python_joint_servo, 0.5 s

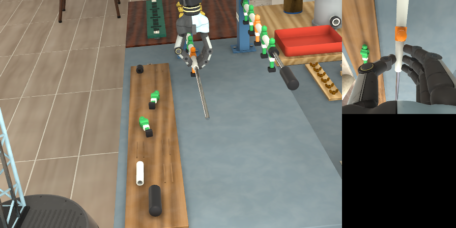R joints -56 97 -65 89 97 65 -44, 726 181 125, -1 0 -100, 99 14 -1, 12, tips 0 -18 175, 30 17 178, 0 17 178, -30 17 178. Torso joints 874. Camera 853 -1588 873, -11 87 -48, 99 9 -8
arm.servo_j([-0.982, 1.697, -1.127, 1.547, 1.693, 1.130, -0.759])
arm.gripper.move(0.012)
arm.move_thumb(0.000, -0.018, 0.175)
arm.move_index(0.030, 0.017, 0.178)
arm.move_middle(0.000, 0.017, 0.178)
arm.move_ring(-0.030, 0.017, 0.178)
torso.move(0.874)

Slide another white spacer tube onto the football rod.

arm.servo_j([-0.984, 1.693, -1.123, 1.543, 1.691, 1.130, -0.754])
arm.move_thumb(0.000, -0.020, 0.175)
arm.move_index(0.030, 0.018, 0.178)
arm.move_middle(0.000, 0.018, 0.178)
arm.move_ring(-0.030, 0.018, 0.178)
